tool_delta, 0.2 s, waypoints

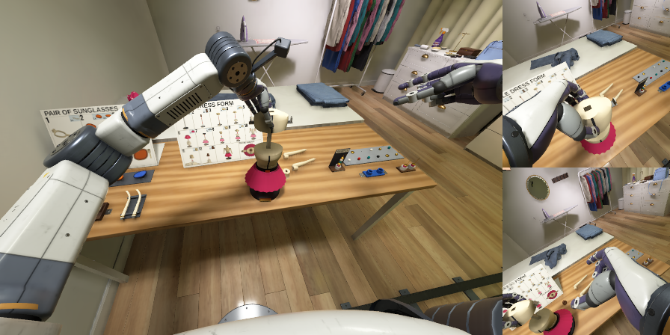R 340 151 380, -66 57 49, 60 0 80, 57, tips 15 -2 125, 15 96 126, 6 44 74, -10 40 66, -21 39 60. L 57 260 466, 43 90 -4, -4 -2 -100, 58, tips 15 -7 124, 20 -80 125, 4 -81 125, -13 -77 121, -28 -76 109. Base. Head -8 46. Camera 613, 0 72 70, 100 0 0

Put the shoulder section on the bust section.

R500500500500500500501m500500500r500500500l500500500 L494500513500500500485t501470496i500517497m500510498r500503499l500500500 B500500500
